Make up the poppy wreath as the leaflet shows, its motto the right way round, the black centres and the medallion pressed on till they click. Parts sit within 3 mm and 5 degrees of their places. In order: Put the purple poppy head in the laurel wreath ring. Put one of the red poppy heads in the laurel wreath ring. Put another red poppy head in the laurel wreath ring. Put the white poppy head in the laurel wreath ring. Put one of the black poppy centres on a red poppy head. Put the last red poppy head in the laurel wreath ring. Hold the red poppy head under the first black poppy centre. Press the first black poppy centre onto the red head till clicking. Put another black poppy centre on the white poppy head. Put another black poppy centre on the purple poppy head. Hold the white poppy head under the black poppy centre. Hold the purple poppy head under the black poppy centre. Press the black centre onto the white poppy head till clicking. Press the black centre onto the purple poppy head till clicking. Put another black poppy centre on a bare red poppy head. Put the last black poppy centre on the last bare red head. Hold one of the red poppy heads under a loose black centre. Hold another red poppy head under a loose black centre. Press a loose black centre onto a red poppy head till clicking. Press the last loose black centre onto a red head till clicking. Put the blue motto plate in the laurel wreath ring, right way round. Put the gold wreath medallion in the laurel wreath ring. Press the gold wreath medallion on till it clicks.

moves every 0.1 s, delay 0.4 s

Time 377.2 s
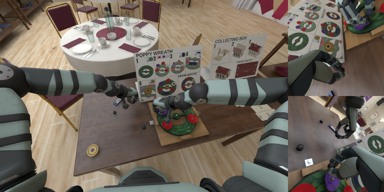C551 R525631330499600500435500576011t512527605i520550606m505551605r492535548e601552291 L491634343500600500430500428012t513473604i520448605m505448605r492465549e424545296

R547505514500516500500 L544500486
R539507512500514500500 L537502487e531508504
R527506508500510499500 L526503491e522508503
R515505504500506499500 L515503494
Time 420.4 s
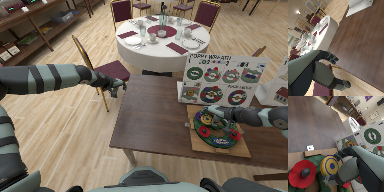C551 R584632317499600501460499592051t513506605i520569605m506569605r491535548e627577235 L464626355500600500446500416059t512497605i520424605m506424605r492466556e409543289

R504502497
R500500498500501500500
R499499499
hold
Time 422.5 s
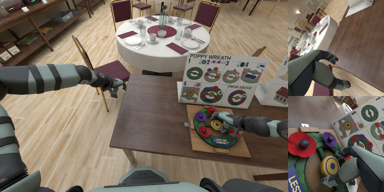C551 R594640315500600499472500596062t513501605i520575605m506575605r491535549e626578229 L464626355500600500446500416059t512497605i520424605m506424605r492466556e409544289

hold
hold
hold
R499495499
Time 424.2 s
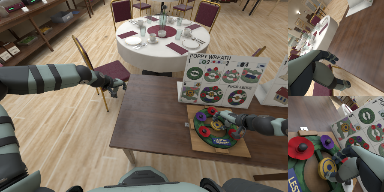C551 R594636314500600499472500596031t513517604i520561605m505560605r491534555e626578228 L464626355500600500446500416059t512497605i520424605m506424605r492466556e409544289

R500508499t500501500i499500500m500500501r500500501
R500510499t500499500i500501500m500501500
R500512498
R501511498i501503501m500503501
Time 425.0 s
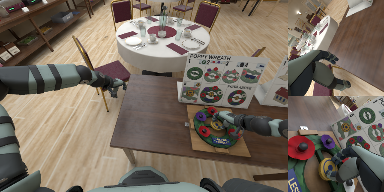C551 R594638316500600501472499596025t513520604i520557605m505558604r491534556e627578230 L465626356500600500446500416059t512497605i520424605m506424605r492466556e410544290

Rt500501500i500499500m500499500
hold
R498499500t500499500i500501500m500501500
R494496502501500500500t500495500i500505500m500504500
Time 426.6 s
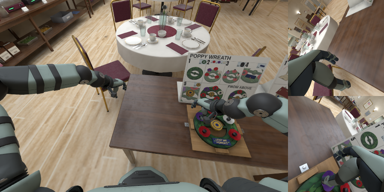C551 R559625326500600500471500596059t513503605i520575606m505575605r491534556e622568263 L464626355500600500446500416059t512497605i520424605m506424605r492466556e409543289

R468502510e474495532
R479503506501500500500e483499520
R489503503
R496501500
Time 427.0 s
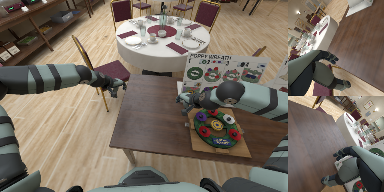C551 R542624332500600500471500596059t513503605i520575606m505575605r491534556e610563284 L465626355500600500446500416059t512497605i520424605m506424605r492466556e410543288

hold
hold
hold
hold
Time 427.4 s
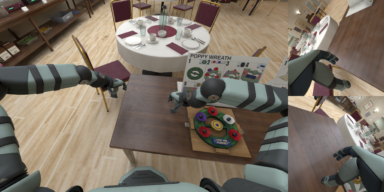C551 R536626334500600501472499596059t513503605i520575606m505575605r491534556e605562290 L465626355500600500446500416059t512497605i520424605m506424605r492466556e409543288

hold
hold
hold
hold
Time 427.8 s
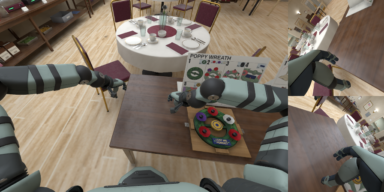C551 R536626334500600501471499596059t513503605i520575606m505575605r491534556e605562290 L464626355500600500446500416059t512497605i520424605m506424605r492466556e409543288

hold
hold
hold
hold
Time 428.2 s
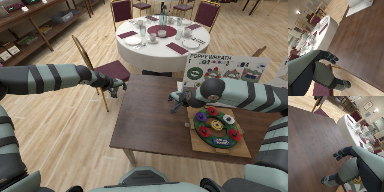C551 R536626334500600501471499596059t513503605i520575606m505575605r491534556e605562290 L464626355500600500446500416059t512497605i520424605m506424605r492466556e409543288

done
